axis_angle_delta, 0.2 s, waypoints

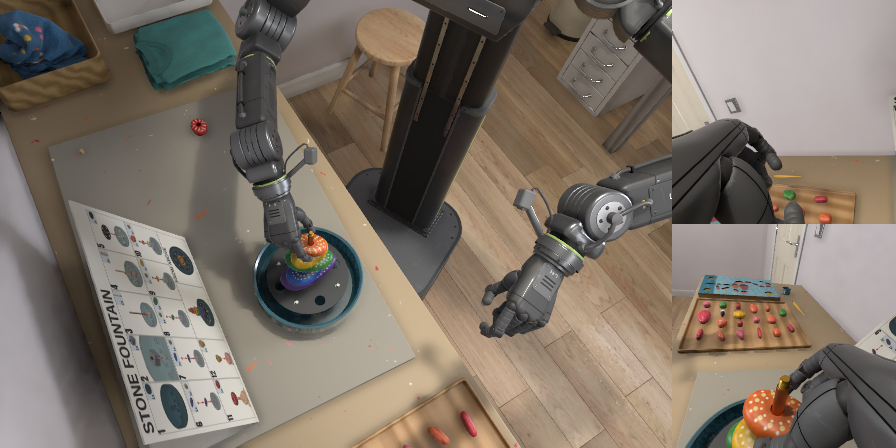R 526 5 212, -25 43 -87, 87 50 0, 28, tips 13 11 105, 13 66 106, 6 38 53, -8 35 47, -18 35 43. L 549 304 379, 40 -34 -85, -91 -25 -33, 20, tips 13 -16 91, 14 -62 91, 5 -37 62, -9 -34 56, -18 -33 50. Base. Camera 884 227 1068, -43 -21 -88, -55 83 7

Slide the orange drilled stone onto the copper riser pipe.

right position: 0.0 0.0 0.0; gripper: 3.6; thumb: 0.0 -0.6 0.0; index: 0.0 0.6 0.0; middle: 0.0 -0.1 0.3; ring: 0.0 -0.1 0.2; little: 0.0 -0.1 0.1
left position: 0.0 0.0 0.0; gripper: 2.0; thumb: 0.0 0.1 0.0; index: 0.0 0.1 0.0; middle: 0.0 0.0 0.0; ring: 0.0 0.0 0.0; little: 0.0 0.0 0.0
base: 0.0 0.0 0.0
